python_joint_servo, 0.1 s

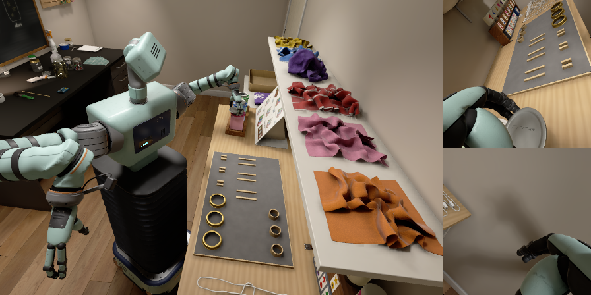R joints 113 117 -84 127 -145 125 -136, 358 -460 321, 0 0 -100, 50 -87 0, 81, tips 13 -10 103, 18 89 104, 3 90 105. L joints -43 46 74 113 143 -117 -4, 137 554 173, -4 -5 -100, -93 37 2, 63, tips 13 0 104, 18 -75 105, 4 -76 105. Torso joints 253. Base. Camera 759 -533 852, -42 67 -61, 81 58 7
right.servo_j([1.966, 2.037, -1.472, 2.220, -2.538, 2.188, -2.370])
right.gripper.move(0.081)
right.move_thumb(0.013, -0.010, 0.103)
right.move_index(0.018, 0.089, 0.104)
right.move_middle(0.003, 0.090, 0.105)
left.servo_j([-0.755, 0.795, 1.299, 1.974, 2.501, -2.037, -0.065])
left.gripper.move(0.063)
left.move_thumb(0.013, 0.000, 0.104)
left.move_index(0.018, -0.075, 0.105)
left.move_middle(0.004, -0.076, 0.105)
torso.move(0.253)
base.move(0.000, 0.000, 0.000)

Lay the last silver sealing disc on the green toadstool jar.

right.servo_j([1.966, 2.036, -1.472, 2.220, -2.539, 2.188, -2.369])
left.servo_j([-0.779, 0.806, 1.372, 1.833, 2.429, -2.012, -0.011])
left.gripper.move(0.061)
left.move_thumb(0.013, -0.002, 0.104)
left.move_index(0.018, -0.074, 0.105)
